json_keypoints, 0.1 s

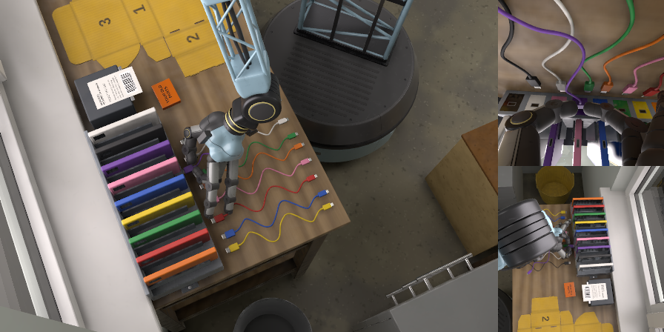R 705 -184 775, 47 -41 -78, 66 75 0, 8, tips 0 -17 158, 30 127 155, 0 14 160, -30 126 155. Camera 1074 107 2052, -31 -13 -94, -38 92 0
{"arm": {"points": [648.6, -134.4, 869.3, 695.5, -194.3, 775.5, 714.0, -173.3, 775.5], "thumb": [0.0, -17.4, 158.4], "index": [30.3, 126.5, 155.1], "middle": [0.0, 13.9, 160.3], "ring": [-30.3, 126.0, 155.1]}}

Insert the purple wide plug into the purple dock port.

{"arm": {"points": [652.0, -136.5, 868.9, 701.9, -193.5, 775.2, 715.1, -178.5, 775.2], "thumb": [0.0, 1.8, 145.4], "middle": [0.0, -15.2, 139.1], "ring": [-30.3, 125.3, 155.8]}}
